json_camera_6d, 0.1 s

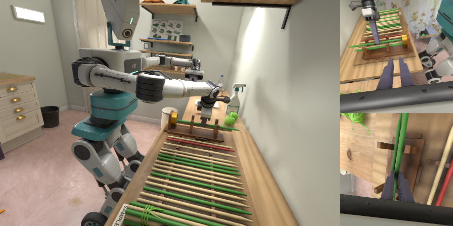R 186 59 890, 5 62 78, -22 77 -60, 11. L 145 -165 1100, -23 82 -53, -97 -16 18, 16. Base. Camera 467, 8 -92 -38
{"right": {"position": [0.186, 0.059, 0.890], "rotation": [0.973, 0.148, -0.175, -0.224, 0.767, -0.601], "gripper": 0.011}, "left": {"position": [0.145, -0.165, 1.100], "rotation": [-0.061, -0.552, -0.832, -0.971, -0.160, 0.178], "gripper": 0.016}, "base": [0.000, 0.000, 0.000]}

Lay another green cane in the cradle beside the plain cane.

{"right": {"position": [0.180, 0.069, 0.895], "rotation": [0.974, 0.146, -0.176, -0.224, 0.768, -0.601], "gripper": 0.008}, "left": {"position": [0.145, -0.165, 1.100], "rotation": [-0.062, -0.552, -0.832, -0.971, -0.160, 0.178], "gripper": 0.016}, "base": [0.000, 0.000, 0.000]}
